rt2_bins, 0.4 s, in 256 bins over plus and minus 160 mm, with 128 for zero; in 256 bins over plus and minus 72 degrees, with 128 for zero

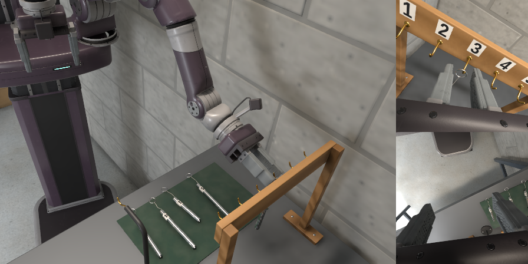R 282 53 378, 0 0 -100, 0 100 0, 94. L 673 435 255, 87 36 -33, 45 -85 27, 30. Base. Camera 1062 65 810, -68 33 -66, 38 92 6

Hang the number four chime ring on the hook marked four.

0 128 128 128 128 128 128 0 116 123 129 124 127 130 173 128 128 128
